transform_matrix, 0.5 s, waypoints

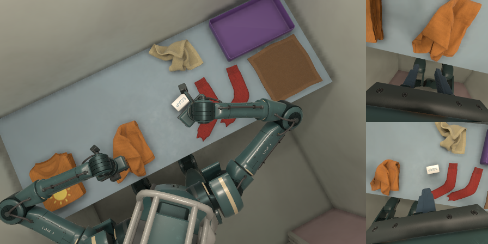R 350 -237 1097, 25 8 -96, 35 -94 1, 0. L 271 107 989, -15 1 -99, 0 -100 -1, 40. Base. Camera 206 -137 2061, 12 -6 -99, -45 -89 0
right matrix: 0.902 0.349 0.253 0.350 0.340 -0.937 0.081 -0.237 0.265 0.013 -0.964 1.097; gripper: 0.000
left matrix: 0.989 0.002 -0.146 0.271 0.003 -1.000 0.006 0.107 -0.146 -0.007 -0.989 0.989; gripper: 0.040
base: 0.000 0.000 0.000

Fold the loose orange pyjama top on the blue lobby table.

right matrix: 0.902 0.349 0.253 0.349 0.340 -0.937 0.081 -0.237 0.266 0.013 -0.964 1.097; gripper: 0.002
left matrix: 0.989 0.002 -0.146 0.271 0.003 -1.000 0.007 0.106 -0.146 -0.008 -0.989 0.989
base: -0.002 0.017 0.000
